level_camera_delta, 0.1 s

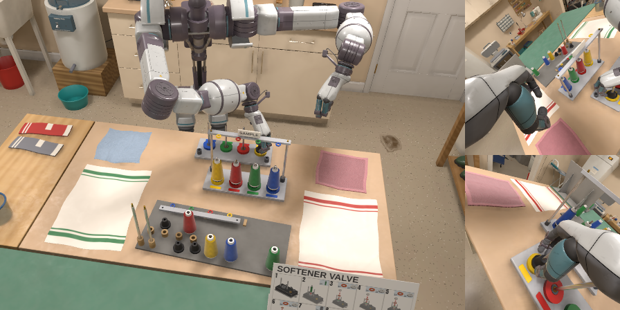R 144 1308 1424, 2 100 1, 36 0 -93, 35, tips 21 30 153, 34 86 155, 9 85 154. L 369 1037 1316, 0 100 0, 54 0 84, 15, tips 24 -33 134, 26 -82 136, 8 -55 93. Base. Camera 1372, 1 69 72, 100 -1 0

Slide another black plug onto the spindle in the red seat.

R500494500500500500499t500501500i500500500m500500500 L500500500t500500500i500500500m500500500 B500500500
